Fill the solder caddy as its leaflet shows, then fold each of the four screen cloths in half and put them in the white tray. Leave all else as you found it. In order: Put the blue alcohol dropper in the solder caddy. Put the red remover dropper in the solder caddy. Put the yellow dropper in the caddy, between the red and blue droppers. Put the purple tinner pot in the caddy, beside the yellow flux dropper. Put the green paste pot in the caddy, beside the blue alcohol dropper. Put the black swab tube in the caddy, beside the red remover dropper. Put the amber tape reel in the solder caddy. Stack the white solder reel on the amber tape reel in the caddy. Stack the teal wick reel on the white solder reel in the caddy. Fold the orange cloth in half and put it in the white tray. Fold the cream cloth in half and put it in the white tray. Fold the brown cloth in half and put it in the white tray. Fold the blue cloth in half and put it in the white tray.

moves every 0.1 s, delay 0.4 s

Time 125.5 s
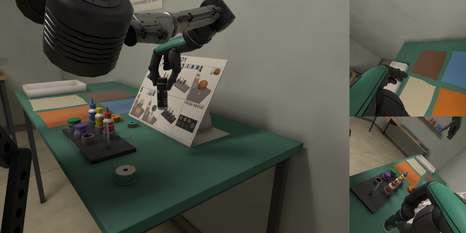C518 R489532416482598513420478556021t515527624i524565625m506562626r490543556l478542551e473501332 L385480520500600501497501400096t515512623i521394624m504394625r487393622l472396602e347484438

R460500508500488500500e507499507
R461501509500489501500e509499509
R461501510500489501500
R461502510500489500500t500514497m500494498
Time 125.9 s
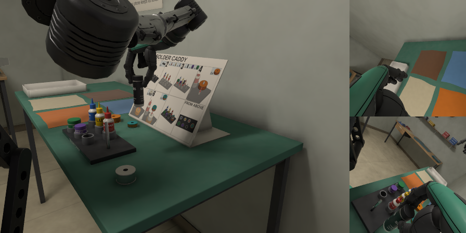C518 R474532420480598510412478543021t515527624i524565625m506562626r490543556l478542551e474501333 L385480520500600501497501400096t515512623i521394624m504394625r487393622l472396602e347484438

R461503510500490500500
R462506509500491501500
R464511509500492501500
R471521508499494500500
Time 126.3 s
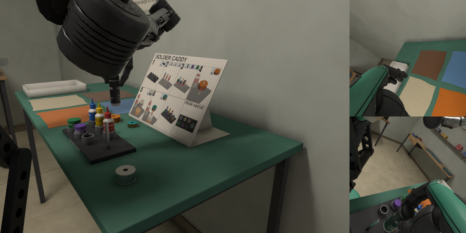C518 R455533424479598505406478525021t515527624i524565625m506562626r490543556l478542551e479502339 L385480520500600501497501400096t515512623i521394624m504394625r487393622l472396602e347484438

R479530507498496500500
R487534505498498500500
R493534503499499500500
R497530502
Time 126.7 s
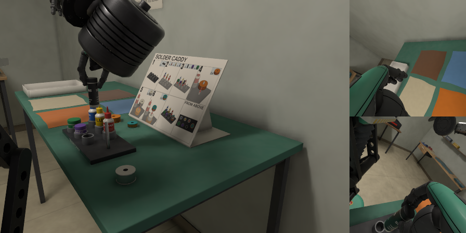C518 R439537428478598501403478512021t514527624i524564625m506562626r490543556l478542551e482503347 L385480520500600501497501400096t515512623i521394624m504394625r487393622l472396602e347484438

R499523501
R500515500
R500509500
R500504500
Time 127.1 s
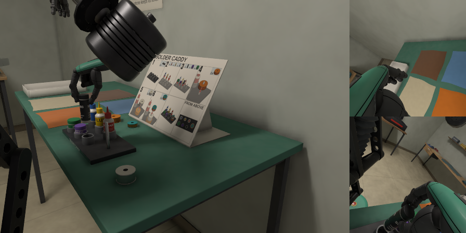C518 R434552430479598498403479509021t514527624i524564625m506562626r490543556l478542551e481506351 L385480520500600501497501400096t515512623i521394624m504394625r487393622l472396602e347484438

R500501500
hold
hold
R500500500
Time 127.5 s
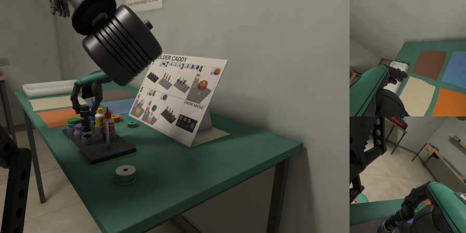C518 R434558430479598498403479510021t514527624i524564625m506562626r490543556l478542551e480507351 L385480520500600501497501400096t515512623i521394624m504394625r487393622l472396602e347484438

R500501500501500501500
R500502501502500501500
R500502501503500500500
R500502501
R500501500501500500500
